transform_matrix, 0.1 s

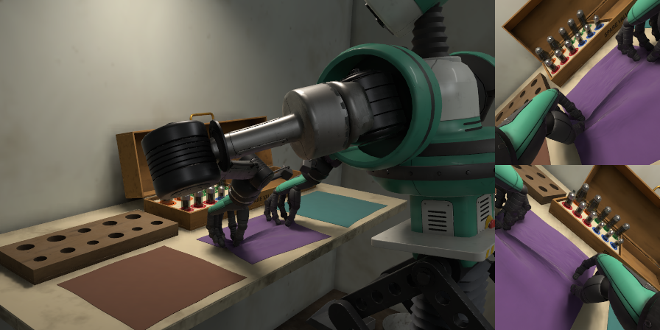R 427 -76 796, -2 6 -100, 99 17 0, 29, tips 15 42 124, 21 67 125, 4 105 125, -13 57 122, -28 49 109. L 425 123 794, -1 -5 -100, -98 18 0, 7, tips 15 -37 122, 21 -49 125, 4 -70 123, -12 -56 122, -27 -58 110. Base. Camera -318 892 1209, 66 -72 -21, -73 -68 2
right matrix: -0.171 0.985 -0.015 0.427 0.983 0.171 0.060 -0.076 0.062 -0.005 -0.998 0.796; gripper: 0.029; thumb: 0.015 0.042 0.124; index: 0.021 0.067 0.125; middle: 0.004 0.105 0.125; ring: -0.013 0.057 0.122; little: -0.028 0.049 0.109
left matrix: -0.180 -0.984 -0.007 0.425 -0.982 0.180 -0.050 0.123 0.051 -0.002 -0.999 0.794; gripper: 0.007; thumb: 0.015 -0.037 0.122; index: 0.021 -0.049 0.125; middle: 0.004 -0.070 0.123; ring: -0.012 -0.056 0.122; little: -0.027 -0.058 0.110
base: 0.000 0.000 0.000

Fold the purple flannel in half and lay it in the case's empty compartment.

right matrix: -0.170 0.985 -0.027 0.425 0.983 0.171 0.060 -0.076 0.063 -0.017 -0.998 0.793; gripper: 0.026; thumb: 0.015 0.046 0.124; index: 0.021 0.068 0.125; middle: 0.004 0.104 0.125; ring: -0.013 0.056 0.121
left matrix: -0.180 -0.984 -0.006 0.425 -0.982 0.181 -0.050 0.123 0.050 -0.003 -0.999 0.794; gripper: 0.000; thumb: 0.019 -0.066 0.109; index: 0.019 -0.029 0.115; middle: 0.004 -0.068 0.123; ring: -0.012 -0.054 0.122; little: -0.027 -0.057 0.109
